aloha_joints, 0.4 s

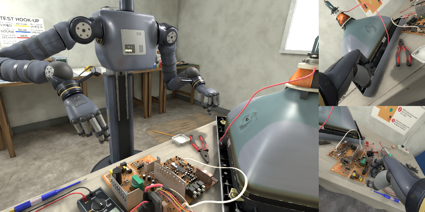R joints -3 67 -12 125 46 -49 42, 464 -286 839, 10 24 -97, 99 8 12, 33, tips 15 24 125, 23 73 126, 7 71 125, -10 40 66, -22 39 59. L joints -17 18 -5 135 3 -62 15, 435 225 802, 32 0 -95, -95 5 -32, 0, tips 21 -44 80, 18 -47 124, 6 -44 75, -10 -40 66, -22 -39 60. Torso joints 644. Base. Camera 955 -409 1108, -78 53 -34, 55 83 2
[-0.293, 0.321, -0.083, 2.363, 0.047, -1.074, 0.266, 0.00, 0.021, -0.044, 0.080, 0.018, -0.047, 0.124, 0.006, -0.044, 0.075, -0.010, -0.040, 0.066, -0.022, -0.039, 0.060, -0.048, 1.166, -0.210, 2.185, 0.809, -0.847, 0.732, 0.34, 0.015, 0.024, 0.125, 0.023, 0.073, 0.126, 0.007, 0.071, 0.125, -0.010, 0.040, 0.066, -0.022, 0.039, 0.059, 0.644, 0.000, 0.000, 0.000]

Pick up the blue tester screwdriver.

[-0.293, 0.320, -0.083, 2.363, 0.045, -1.075, 0.266, 0.00, 0.021, -0.044, 0.080, 0.017, -0.047, 0.124, 0.006, -0.043, 0.074, -0.010, -0.040, 0.066, -0.022, -0.038, 0.060, -0.174, 1.337, -0.198, 1.929, 1.142, -0.563, 0.434, 0.26, 0.015, 0.025, 0.125, 0.023, 0.068, 0.126, 0.007, 0.069, 0.125, -0.010, 0.040, 0.067, -0.021, 0.039, 0.059, 0.644, 0.000, 0.000, 0.000]
